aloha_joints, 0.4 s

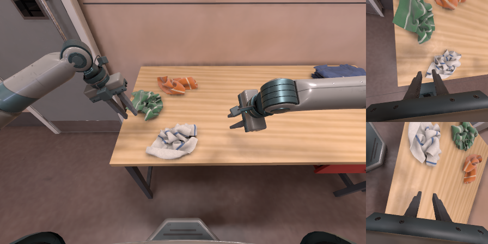R joints 94 53 -101 139 59 -76 -7, 526 -205 970, 44 11 -89, 88 11 45, 37. L joints 67 51 -58 116 89 -93 71, 547 217 993, 4 -29 -96, 16 -94 29, 33. Torso joints 718. Base. Head 0 50. Camera 132 0 1439, 64 0 -77, 0 -100 0
[1.177, 0.888, -1.011, 2.032, 1.557, -1.618, 1.244, 0.26, 1.636, 0.928, -1.765, 2.429, 1.022, -1.324, -0.120, 0.29, 0.718, 0.000, 0.000, 0.000, -0.001, 0.874]

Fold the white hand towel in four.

[1.166, 0.843, -1.026, 1.973, 1.606, -1.643, 0.912, 0.24, 1.564, 0.982, -1.804, 2.478, 0.846, -1.200, -0.272, 0.27, 0.719, 0.000, 0.000, 0.000, -0.001, 0.874]
